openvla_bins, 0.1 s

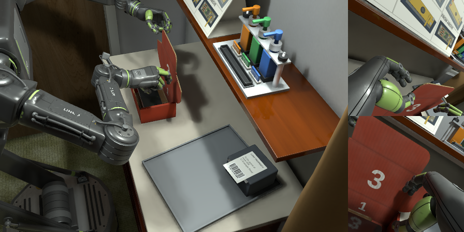R -57 -109 1243, 40 38 83, 85 -49 -19, 62, tips 15 7 125, 23 84 126, 6 84 125, -10 40 66, -21 39 59. L -49 -321 1323, 26 85 -46, -96 18 -20, 19, tips 15 -31 123, 23 -65 125, 6 -64 125, -10 -40 65, -21 -39 59. Base. Camera 1781, 1 -69 -72

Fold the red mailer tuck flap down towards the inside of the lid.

134 133 117 140 139 116 140 128 134 127 128 125 127 128 126 127 128 127 127 128 129 126 129 130 126 128 128 128 62 128 128 128 128 128 128 128 128 128 128 128 128 128 128 128 128 128 128
